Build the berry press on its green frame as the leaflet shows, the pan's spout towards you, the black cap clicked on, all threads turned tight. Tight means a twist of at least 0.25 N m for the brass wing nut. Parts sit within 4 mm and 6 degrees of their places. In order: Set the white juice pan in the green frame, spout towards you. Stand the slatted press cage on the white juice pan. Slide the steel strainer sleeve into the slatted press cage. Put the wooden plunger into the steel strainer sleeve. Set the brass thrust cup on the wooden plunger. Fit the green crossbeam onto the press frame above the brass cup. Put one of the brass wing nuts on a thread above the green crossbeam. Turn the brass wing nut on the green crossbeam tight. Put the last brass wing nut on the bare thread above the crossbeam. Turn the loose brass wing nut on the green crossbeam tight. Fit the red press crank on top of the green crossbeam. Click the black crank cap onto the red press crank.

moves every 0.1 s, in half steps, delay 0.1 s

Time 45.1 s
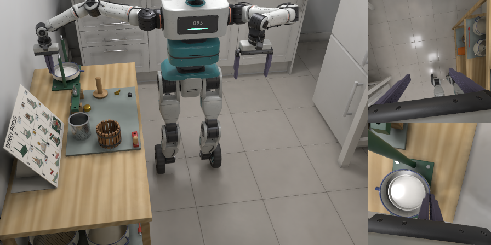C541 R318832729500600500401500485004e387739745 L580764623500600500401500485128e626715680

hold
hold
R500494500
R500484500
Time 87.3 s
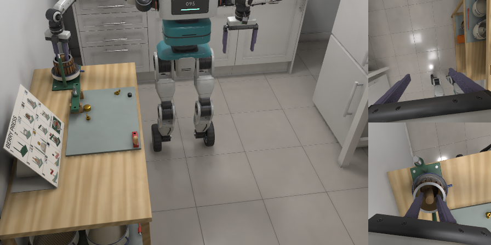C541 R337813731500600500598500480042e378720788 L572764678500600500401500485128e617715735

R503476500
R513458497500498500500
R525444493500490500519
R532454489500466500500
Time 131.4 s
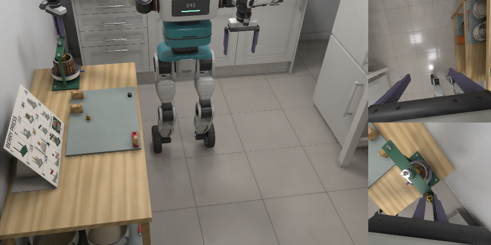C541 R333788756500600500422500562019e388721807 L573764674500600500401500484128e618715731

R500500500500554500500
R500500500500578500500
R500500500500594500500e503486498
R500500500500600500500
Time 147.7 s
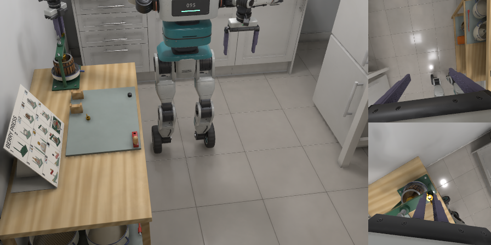C541 R333789756500600500556500583019e389714804 L573764674500600500401500484128e618715731

R500500500500602500500
R500500500500602500500
R500500500500602500500e506476488
R500500500500602500500
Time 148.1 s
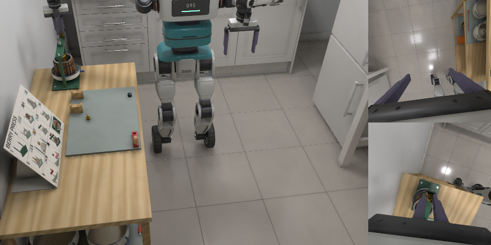C541 R333789756500600500598500520019e391708802 L573764674500600500401500484128e618715731

R500500500500598500535
R500500500500584500500e504480486
R500500500500564500500
R500500500500536500500
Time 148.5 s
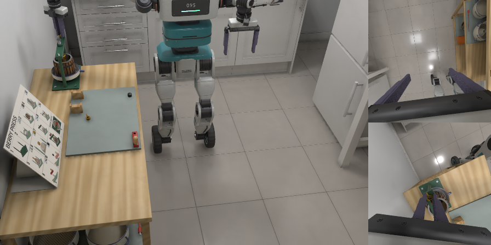C541 R333789755500600500587500451028e392703799 L573764674500600500401500484128e618715731

R501500502500508500500
R500500500500476500500
R500500500500448500500
R500500500500424500500e494524515
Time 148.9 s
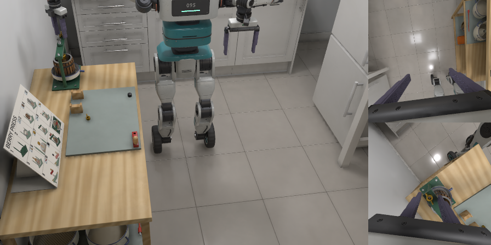C541 R333789756500600500583500444054e392703798 L573764674500600500401500484128e618715731

R500500500500406500500
R500500500500400500500
R500500500500400500500e491526515
R500502500500398500500
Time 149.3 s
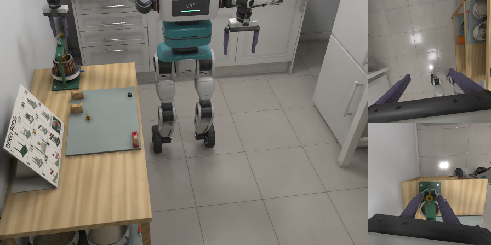C541 R333789756500600500600500506054e391708801 L573764674500600500401500484128e618715731

R500500500500398500500
R500500500501400502500e496524511
R500500500501400502500
R500500500500398500500
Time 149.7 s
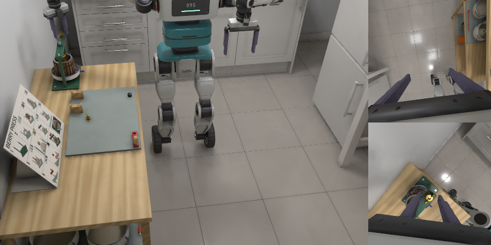C541 R333789756500600500568500574054e390713804 L573764674500600500401500484128e618715731

R500500500500398500500
R500500500500400500500e493524508
R500500500500400500500
R499500498500398500500
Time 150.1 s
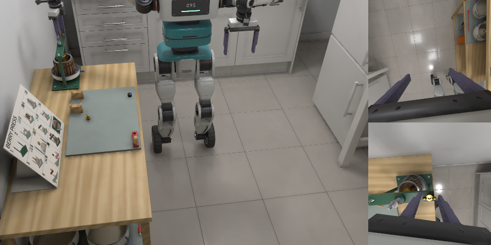C541 R333789756500600500498500600054e389718806 L573764674500600500401500484128e618715731

R500500500500400500500
R500500500500416500500e494520502
R500500500500436500500
R500500500500464500500
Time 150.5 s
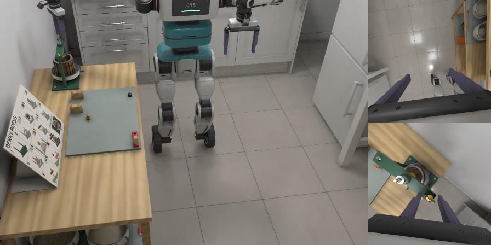C541 R333789756500600500433500574054e388721807 L573764674500600500401500484128e618715731

hold
hold
R500500500500500500460
R500500500500500500460
R500500500500500500460
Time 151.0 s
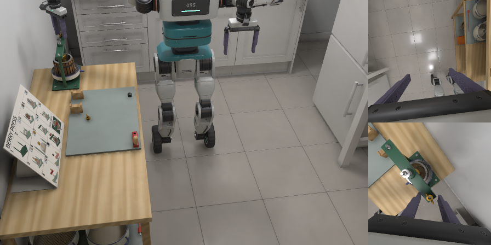C541 R333789756500600500421500562054e388722807 L573764674500600500401500484128e618715731

hold
R500500500500500500460
R500500500500502500479
hold
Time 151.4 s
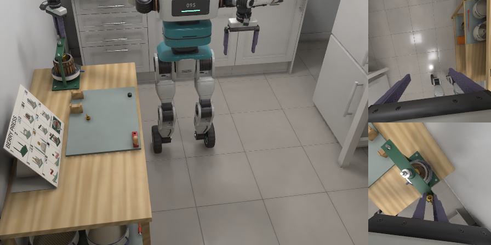C541 R333789756500600500422500562020e388722807 L573764674500600500401500484128e618715731

R500500500500500500500
hold
hold
R500500500500526500500
R500500500500554500500
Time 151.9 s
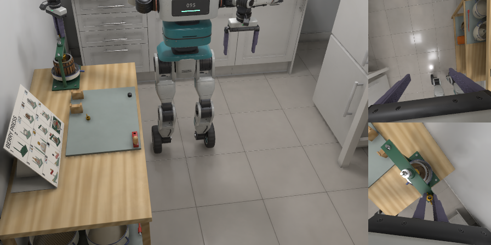C541 R333789756500600500422500562019e388722807 L573764674500600500401500484128e618715731

R500502500500578500500
R500502500500592500500e502488496
R500502500500600500500
R500502500500602500500
